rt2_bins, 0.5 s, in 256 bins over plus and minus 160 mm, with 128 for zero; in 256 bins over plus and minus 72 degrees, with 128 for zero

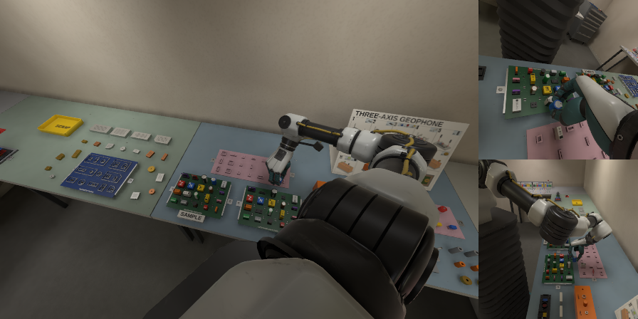R 241 -440 98, -17 2 -99, -3 100 2, 15, tips 15 32 125, 24 61 125, 7 62 125, -10 43 56, -22 41 51. Base. Head -41 52. Camera 47 -56 737, 47 -41 -79, -66 -75 0

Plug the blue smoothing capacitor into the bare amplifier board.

0 99 130 97 128 128 148 255 128 128 128 128 128 128 128 128 128 128 128 128 128 128 128 128 128 128 128 128
